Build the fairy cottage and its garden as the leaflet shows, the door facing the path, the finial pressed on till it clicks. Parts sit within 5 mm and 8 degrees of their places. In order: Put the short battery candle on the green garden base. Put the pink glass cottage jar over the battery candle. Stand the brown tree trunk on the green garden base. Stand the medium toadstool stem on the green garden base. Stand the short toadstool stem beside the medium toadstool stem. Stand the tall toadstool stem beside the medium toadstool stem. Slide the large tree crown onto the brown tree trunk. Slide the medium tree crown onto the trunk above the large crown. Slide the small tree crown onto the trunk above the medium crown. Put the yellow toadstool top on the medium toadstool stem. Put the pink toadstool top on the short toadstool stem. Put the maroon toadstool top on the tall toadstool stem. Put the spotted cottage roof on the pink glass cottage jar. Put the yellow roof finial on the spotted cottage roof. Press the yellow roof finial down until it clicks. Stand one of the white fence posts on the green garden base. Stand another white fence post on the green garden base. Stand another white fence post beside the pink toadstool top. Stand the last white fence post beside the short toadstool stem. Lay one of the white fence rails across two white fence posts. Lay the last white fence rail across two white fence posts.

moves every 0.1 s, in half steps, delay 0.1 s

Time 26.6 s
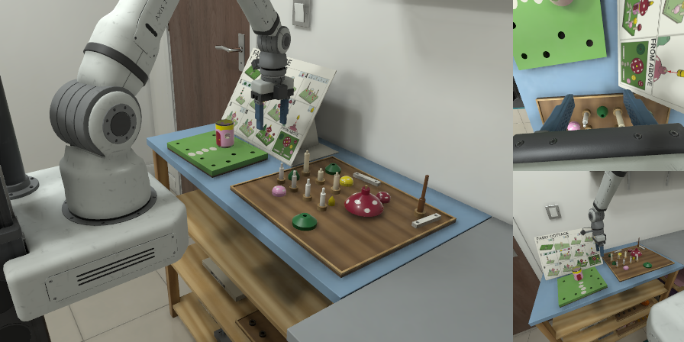C526 R510601533499600501583500556070e469481477

R596494426498530499500
R597494424500530500500
R597494424500530500500
R596494423498530499500
R596494423498530499500
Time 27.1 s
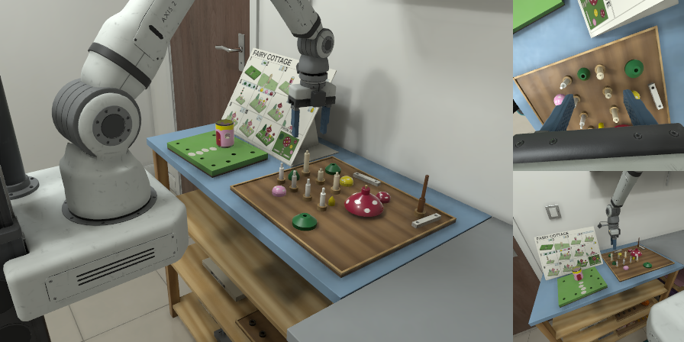C526 R534599514499600501595500531070e480481467

R595496425498532499500
R597496424501532498500
R597496424499530497500
R596494423498530499500
R595494425498530499500
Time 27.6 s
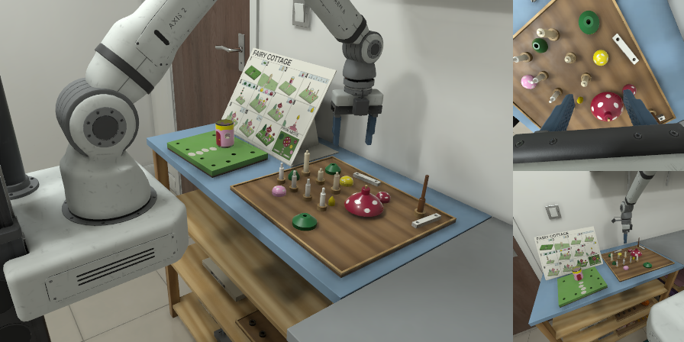C526 R558598495500600500600500505070e492484458

R597496424500530500500
R596498423500530500500
R595502425500530500500
R590504429499530497500
R575508442499524497500
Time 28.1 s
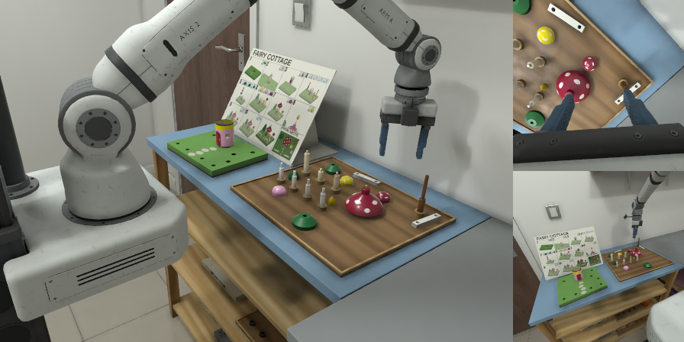C526 R582598476499600500598501479070e505493450

R554512456498518499500
R533516474500510500500
R519516485500506500500
R507510495
R501504498
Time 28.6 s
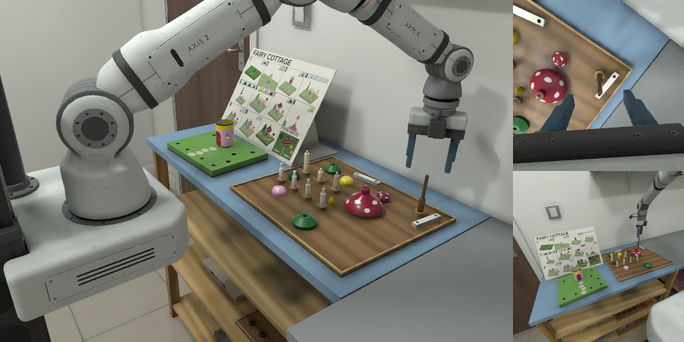C526 R593601468500600500595500467070e512501445

hold
hold
R502514501500500500460
R502532501500500500460
R502556501500500500460
R500566500500500500467
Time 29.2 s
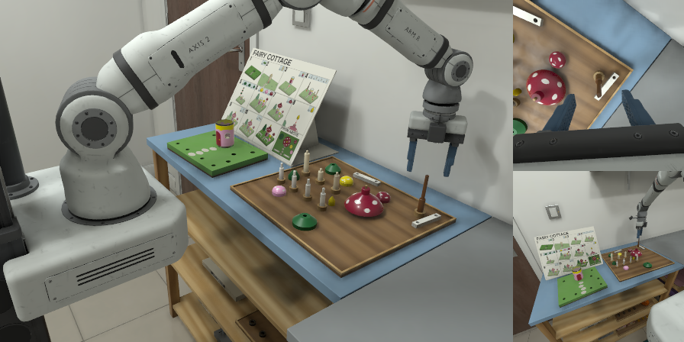C526 R593604468500600500595500467061e514503445

R500570500
R500566500
R500554500
R500542500
R500528500
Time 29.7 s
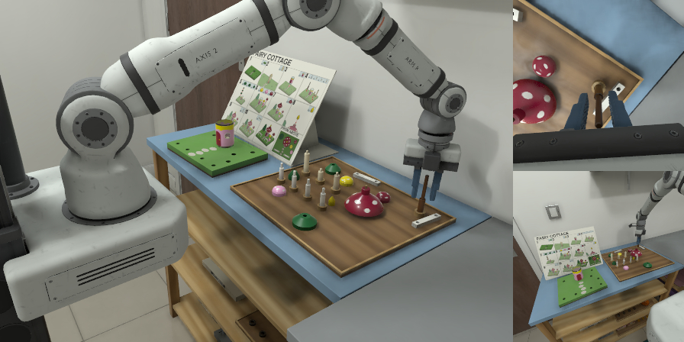C526 R593621468500600500595500467028e518512447

R500520500
R500510500
hold
hold
hold
